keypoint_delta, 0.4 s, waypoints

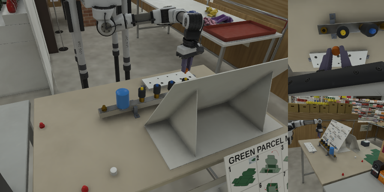R 213 484 876, 0 100 1, -84 0 -54, 20. Base. Camera 1482, 1 60 80, 100 -2 0

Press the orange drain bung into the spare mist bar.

R548539478494500496513500504 B500500500
